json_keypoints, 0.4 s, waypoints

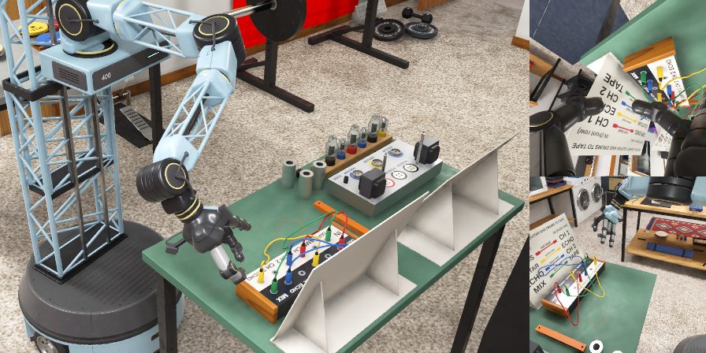R 869 -357 191, 54 31 -79, -61 79 -10, 40, tips 0 -32 158, 30 125 156, 0 31 160, -30 125 157. Base. Camera 1485 -1294 1184, -43 71 -55, 83 55 5
{"arm": {"points": [805.0, -394.3, 285.6, 887.5, -381.0, 194.3, 851.1, -333.8, 188.1], "thumb": [0.0, -32.4, 158.1], "index": [30.3, 125.1, 156.5], "middle": [0.0, 30.8, 160.1], "ring": [-30.3, 124.7, 156.7]}, "base": [0.0, 0.0, 0.000]}

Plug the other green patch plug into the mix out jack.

{"arm": {"points": [748.3, -384.6, 333.6, 829.5, -381.6, 237.6, 783.5, -322.5, 230.0], "thumb": [0.0, -39.7, 162.6], "middle": [0.0, 39.0, 166.0], "ring": [-30.3, 125.2, 156.7]}}
